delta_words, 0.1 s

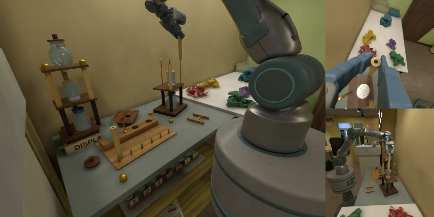R 118 -25 1015, 61 65 46, 60 0 -80, 19. Base. Camera 453, -2 41 91, 100 6 0

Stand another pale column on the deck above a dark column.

R down 10 tipaway 0 close 10 B500500500
